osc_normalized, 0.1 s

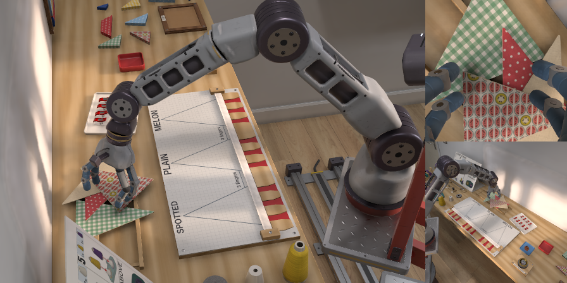R 930 306 64, 17 27 -95, 98 -17 12, 76, tips 18 -46 147, 18 46 147, -18 46 146, -18 -46 146. Base. Camera 366 1133 1074, 25 -71 -66, -94 -34 1

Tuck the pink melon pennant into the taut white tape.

[-0.009, -0.023, -0.006, -0.025, 0.005, -0.021, -0.21, 0.000, 0.000, 0.000, 0.000, 0.000, 0.000, 0.000, 0.000, 0.000, 0.000, 0.000, 0.000, 0.000, 0.000, 0.000]
